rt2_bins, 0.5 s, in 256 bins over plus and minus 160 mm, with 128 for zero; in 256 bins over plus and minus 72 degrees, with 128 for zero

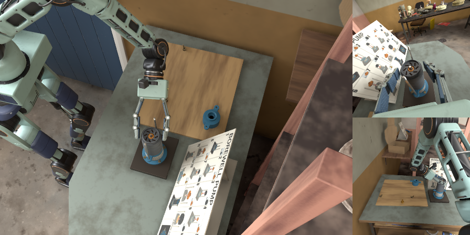R 578 -104 984, 15 -83 -53, -99 -17 -1, 78. Base. Camera 799 -537 2054, -13 43 -89, 97 25 -2

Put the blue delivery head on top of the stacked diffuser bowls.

0 123 161 137 128 128 134 110 128 128 128
